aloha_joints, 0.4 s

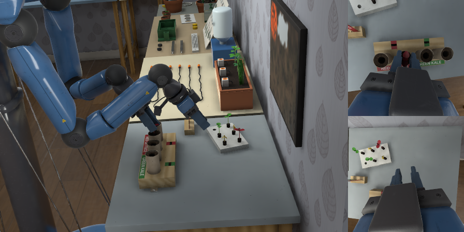R joints -11 10 114 0 -90 -1, 580 -118 189, 55 11 -83, 20 -98 0, 28. L joints -44 -6 124 -15 -89 25, 406 -19 137, 51 -14 -85, -26 -97 0, 25. Torso joints 711. Base. Camera 561 -1430 880, -5 89 -45, 100 1 -9
[-0.764, -0.112, 2.172, -0.253, -1.561, 0.441, 0.26, -0.189, 0.179, 1.991, 0.008, -1.575, -0.014, 0.29, 0.711, 0.000, 0.000, 0.000]

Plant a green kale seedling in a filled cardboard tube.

[-0.746, -0.078, 2.259, -0.245, -1.674, 0.396, 0.29, -0.275, 0.231, 1.864, 0.009, -1.492, -0.035, 0.29, 0.711, 0.000, 0.000, 0.000]
